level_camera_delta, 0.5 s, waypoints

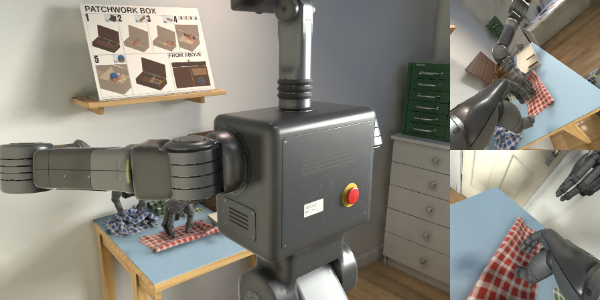R -156 588 1189, -2 100 -2, -81 -3 -59, 36, tips 15 21 124, 24 73 125, 6 72 125, -10 40 66, -21 39 60. L -280 464 1084, 11 99 8, -81 14 -58, 34, tips 15 -22 124, 23 -71 126, 6 -71 125, -10 -40 66, -22 -39 60. Base. Camera 604, 0 26 97, 100 2 0

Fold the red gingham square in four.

R500501500500500500485t500512498i499492499m500494499r500500497l500500497 L500500500500500500501t500500500i500500500m500500501r500501500l501500499 B500500500
